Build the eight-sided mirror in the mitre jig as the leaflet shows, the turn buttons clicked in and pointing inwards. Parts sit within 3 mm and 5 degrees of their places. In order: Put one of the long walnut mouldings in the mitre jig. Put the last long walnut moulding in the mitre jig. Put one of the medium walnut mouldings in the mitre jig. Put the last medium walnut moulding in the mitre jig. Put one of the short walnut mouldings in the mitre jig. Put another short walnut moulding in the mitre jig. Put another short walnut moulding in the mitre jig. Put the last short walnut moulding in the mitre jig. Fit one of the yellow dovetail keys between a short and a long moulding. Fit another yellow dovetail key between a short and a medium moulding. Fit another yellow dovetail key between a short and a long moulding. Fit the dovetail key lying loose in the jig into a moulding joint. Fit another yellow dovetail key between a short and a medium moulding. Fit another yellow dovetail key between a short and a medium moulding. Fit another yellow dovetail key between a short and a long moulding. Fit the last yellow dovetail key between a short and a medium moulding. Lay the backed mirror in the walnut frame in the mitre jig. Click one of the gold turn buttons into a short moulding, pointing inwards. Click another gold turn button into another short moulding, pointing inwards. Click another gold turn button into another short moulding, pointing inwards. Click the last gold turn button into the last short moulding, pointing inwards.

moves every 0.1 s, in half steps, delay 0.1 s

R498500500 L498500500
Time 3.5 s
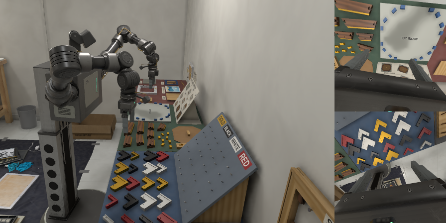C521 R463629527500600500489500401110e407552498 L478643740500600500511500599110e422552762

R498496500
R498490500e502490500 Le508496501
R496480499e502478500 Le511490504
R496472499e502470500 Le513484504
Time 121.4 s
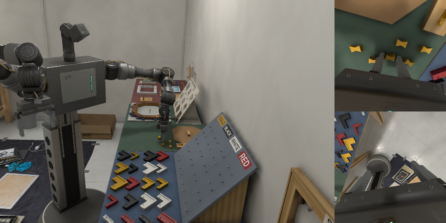C521 R379619489500600500434500425110e317543498 L502707646500600500509500400033e502612701

L498500500500500500487
hold
L498498502
hold
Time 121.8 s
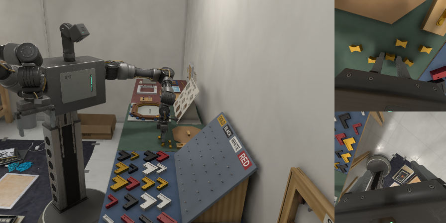C521 R379619489500600500434500425110e317543498 L502707646500600500509500400023e502612701

hold
L498492500
L498484502500500500496
L495468505
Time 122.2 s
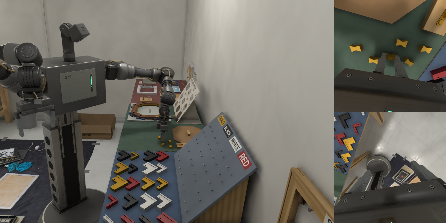C521 R379619489500600500434500425110e317543498 L502706646500600500509500400023e502611702

L489456516
L472452544500496500500
L454458577500492500500
L441472599500490500500
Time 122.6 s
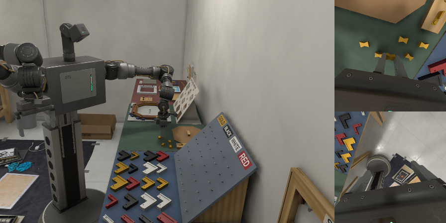C521 R379620489500600500434500425110e317543498 L499697652500600500511500401023e499607712

L435490609500490500500
L435498611500490502500
L435500611500488502500
L435500609500488500500
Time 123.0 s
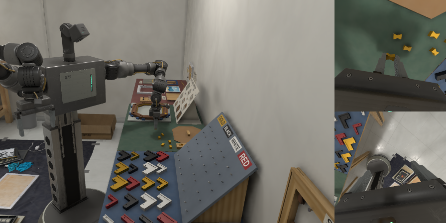C521 R379619489500600500434500425110e317543498 L486694675500600499518499402023e484603734

Re504502499 L433500610500490500500e399472594
L433500610502490500500e385472590
L435500609500490500500
L435500609500490500500
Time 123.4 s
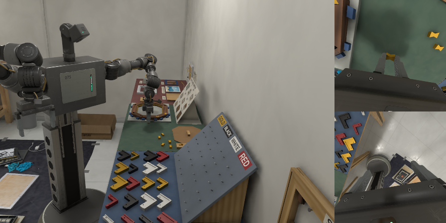C521 R379619489500600500434500425110e317543497 L472695698500600500526500403023e459596754

L433500610500490500500e352464560
L433498610500488500500e342470548
L435498611500488500500e342474532
L435500611500490500500e349476517
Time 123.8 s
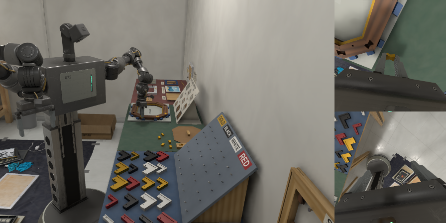C521 R379619489500600500434500425110e317543497 L458694721500600500534500406023e426589764

L438502605500490500500e376468503
L444502592502490500500e424454493
L452504579502492500500e461448489
L469510552e485466493
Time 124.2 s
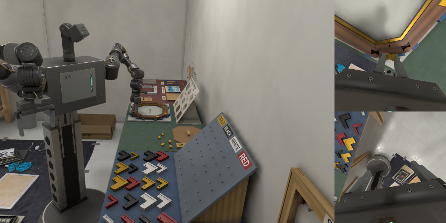C521 R379619489500600500434500425110e317543497 L445695742500600500541500409023e407580763

L481512529e496486497
L490508512e506496499
L495502503500498500500
L498500498
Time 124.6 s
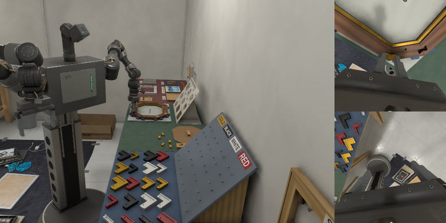C521 R379619489500600500434500425110e317543497 L442697748500600500542500409023e406578763

hold
hold
L498500498e506498501
L498504498e514496500
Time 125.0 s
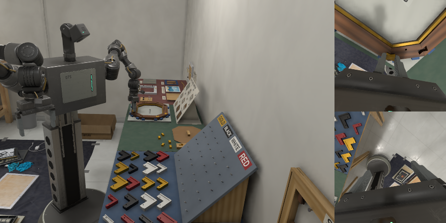C521 R379619489500600500434500425110e317543497 L442697748500600500542500409023e407578763

L498506498e518494501
L498506498e516496501
L498506500e516500501
L498506500
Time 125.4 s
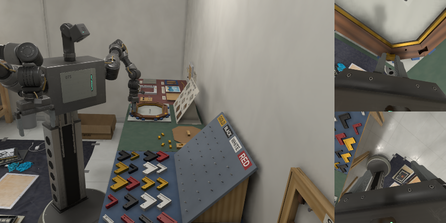C521 R379619489500600500433500425110e317543497 L442698747500600500542500409023e410577763

L498506500
L498508500
L500512502
L500514502
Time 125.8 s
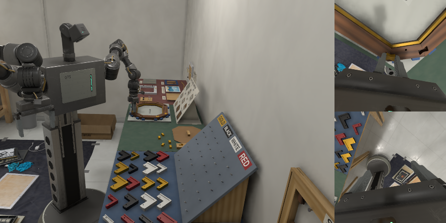C521 R379620488500600500434500425110e317543497 L442698747500600500542500409023e410578763

L500500502 B500500500
hold
hold
L498500500
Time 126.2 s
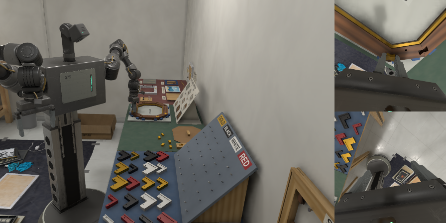C521 R379619489500600500434500425110e317543497 L443699748500600500542500409023e411577763

hold
hold
L496494497
L496490497
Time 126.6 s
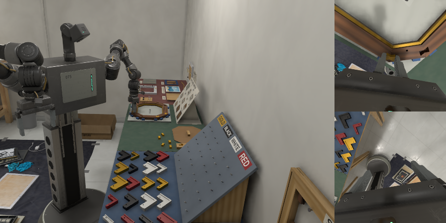C521 R379619489500600500434500425110e317543497 L443699748500600500542500409023e410577763

hold
L498498500
R498500502
hold
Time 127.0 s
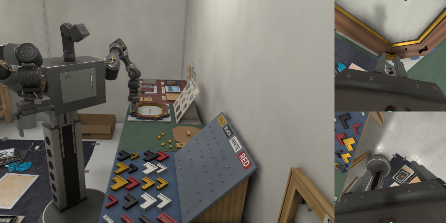C521 R379620489500600500434500425110e317543497 L442697747500600500542500409023e410576763

hold
hold
L497502504
hold
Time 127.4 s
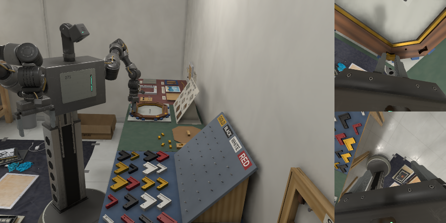C521 R379619489500600500434500425110e317543497 L443698748500600500542500409023e410576763

hold
L496500499
hold
hold
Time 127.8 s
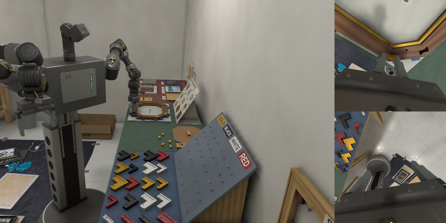C521 R379619489500600500434500425110e317543497 L442698748500600500542500409023e410576763

L498492498
L498482498e509478495
L496470497e520456489
L500460500e529440483
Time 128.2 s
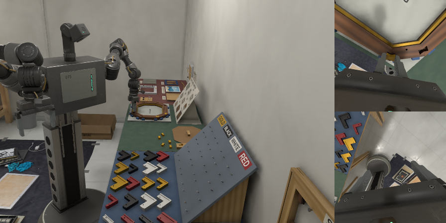C521 R379619489500600500433500425110e317543497 L442696748500600500542500409023e412571762

L519454505e536440480
L540456513500500498500e540454480
L559474520e544480489
L569498526
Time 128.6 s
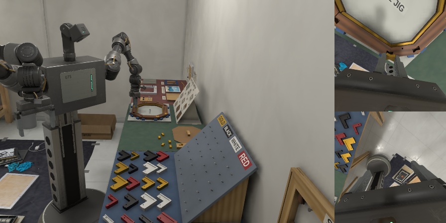C521 R379619489500600500434500425110e317543497 L448686750500600500542500409023e420562758

L553534521
L532562516
L512568510502500498500
L501560504
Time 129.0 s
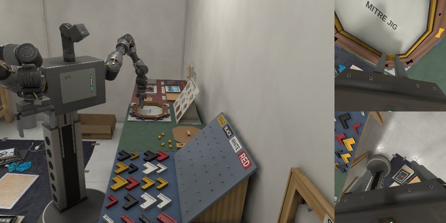C521 R379620489500600500434500425110e317543497 L458695753500600500542500409023e429571760

L496540499
L496524497
L495508495
hold
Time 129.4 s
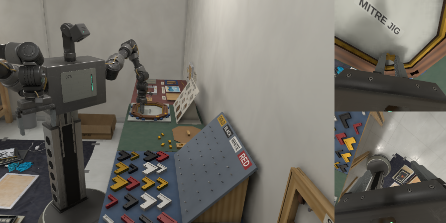C521 R379619490500600500434500425110e317543497 L458703754501600501542500409023e431576761

hold
hold
L499502504
L501506506
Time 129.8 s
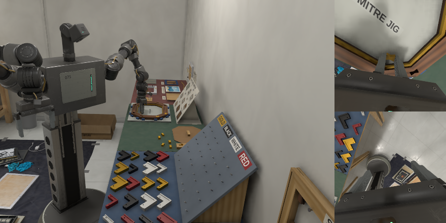C521 R379620488500600500433500425110e317543497 L458702753501600501542501409023e432576761

L501508506498500502500
L499506504
L498504502
L496502497
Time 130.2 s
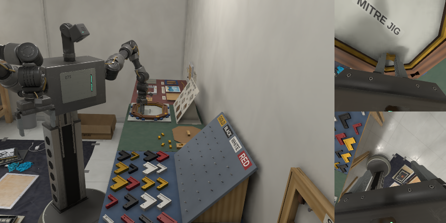C521 R379619490500600500434500425110e317543497 L459704755500600500542500409023e432577761

L496498497
R496502497
hold
hold
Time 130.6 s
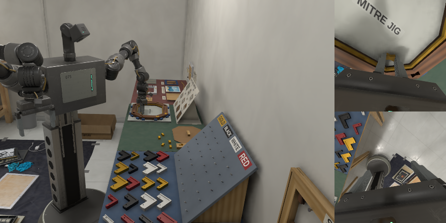C521 R379619489500600500434500425110e317543497 L458704754500600500542500409023e432577761

hold
hold
L498500500500500500510
hold
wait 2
